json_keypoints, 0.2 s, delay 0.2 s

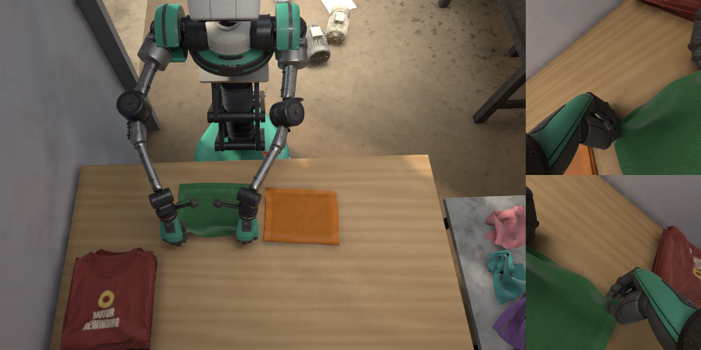R 683 -180 835, -23 8 -97, 97 4 -23, 4, tips 16 41 122, 21 59 125, 4 60 125, -13 58 122, -28 60 109. L 680 29 832, -25 -10 -96, -97 2 25, 6, tips 16 -39 123, 21 -60 125, 4 -59 125, -12 -57 122, -27 -59 109. Base. Camera 1043 101 2176, -40 1 -92, 2 100 0
{"right": {"points": [710.6, -189.3, 951.7, 671.2, -180.4, 838.2, 694.0, -179.5, 832.7], "thumb": [16.0, 41.0, 122.5], "index": [21.3, 59.5, 125.0], "middle": [4.0, 59.7, 124.7], "ring": [-12.6, 57.9, 121.7], "little": [-27.8, 59.9, 109.3]}, "left": {"points": [709.3, 41.0, 948.1, 667.3, 29.8, 835.4, 692.1, 29.2, 829.2], "thumb": [16.3, -39.0, 123.4], "index": [20.8, -59.7, 125.1], "middle": [4.2, -59.3, 125.0], "ring": [-12.2, -56.6, 121.8], "little": [-27.4, -58.9, 109.2]}, "base": [0.0, 0.0, 0.000]}

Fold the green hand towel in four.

{"right": {"points": [714.6, -189.4, 954.0, 665.9, -180.8, 842.6, 707.7, -179.2, 832.8], "thumb": [15.2, 28.6, 123.9], "index": [21.2, 64.8, 125.4], "middle": [4.0, 64.5, 125.1], "ring": [-12.6, 64.9, 121.7], "little": [-27.8, 67.5, 109.3]}, "left": {"points": [713.3, 40.2, 950.8, 662.7, 29.2, 840.3, 705.1, 28.2, 829.7], "thumb": [15.4, -28.2, 124.1], "index": [20.9, -65.4, 125.0], "middle": [4.1, -65.0, 124.8], "ring": [-12.2, -65.9, 121.8], "little": [-27.9, -67.0, 109.3]}, "base": [-0.1, 0.0, 0.000]}
